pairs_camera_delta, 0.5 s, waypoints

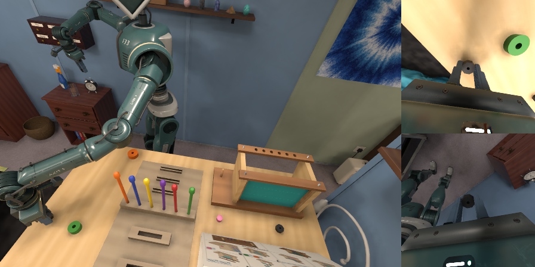R -702 -385 1095, 2 59 80, -82 -45 36, 27. L -533 290 635, -9 72 69, 58 60 -55, 27. Base. Camera 719, 9 -72 -69

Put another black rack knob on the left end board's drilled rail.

R: position x=+0 y=+0 z=+0 rotation rx=-0.3 ry=-0.3 rz=+0.3 grip=-27 | L: position x=-23 y=-79 z=-48 rotation rx=-4.6 ry=-3.5 rz=-3.2 grip=-27 | base forward=+0 left=+0 turn_left=+0.0
